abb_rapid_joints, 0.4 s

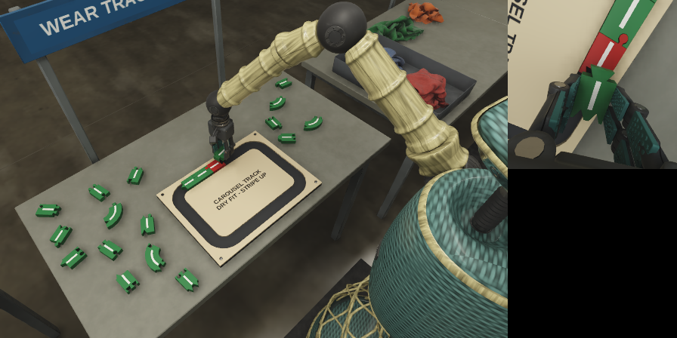R joints 134 5 3 93 -9 -41 -74, 814 -242 71, 1 0 -100, 98 -19 1, 43. Torso joints 636. Base. Camera 330 548 1090, 26 -57 -78, -91 -41 0
MoveAbsJ [134.0,5.4,3.3,92.8,-9.2,-41.2,-73.7], vmax, fine, tool0;
g_MoveTo 42.7;
Set_torso [636.2];
Set_base [0.0,0.0,0.0];

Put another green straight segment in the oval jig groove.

MoveAbsJ [134.4,3.7,0.6,94.8,-5.0,-39.9,-65.6], vmax, fine, tool0;
g_MoveTo 33.9;
